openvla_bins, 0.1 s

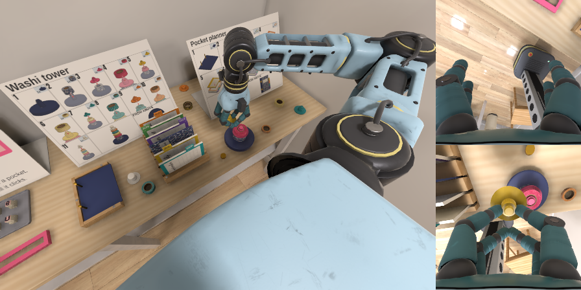R 43 -78 529, -1 52 85, 92 -34 21, 15, tips 19 -14 131, 19 16 131, -19 6 127, -19 -5 127. L -470 315 171, 0 52 85, 50 -74 45, 112, tips 19 66 131, 19 -66 131, -19 -66 131, -19 66 131. Base. Head -40 59. Camera 559, 0 -52 -85

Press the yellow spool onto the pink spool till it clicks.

134 131 135 128 130 131 1 128 128 128 128 128 128 128 128 128 128 128 128 128 128 128 128 128 128 255 128 128 128 128 128 128 128 128 128 128 128 128 128 128 128 128 128
